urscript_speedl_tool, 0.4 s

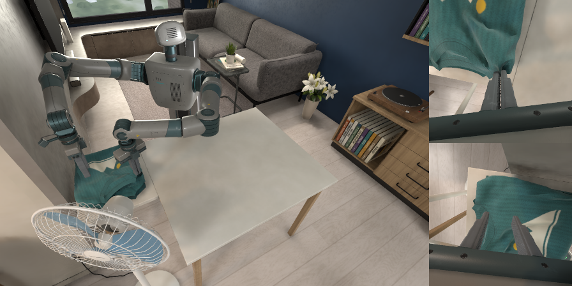R -547 797 627, 7 99 -12, -48 14 87, 50. L -343 844 664, -1 100 -1, 65 1 76, 3. Base. Camera 968, 2 70 72, 100 -3 0

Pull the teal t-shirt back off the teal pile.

speedl(in_tool([0.000, 0.000, 0.000, 0.00, 0.00, 0.00]), a=5) # right
rq_move(156) # right
speedl(in_tool([0.017, 0.031, -0.028, -0.01, -0.01, -0.15]), a=5) # left
rq_move(251) # left
set_base([0.000, 0.000, 0.000])
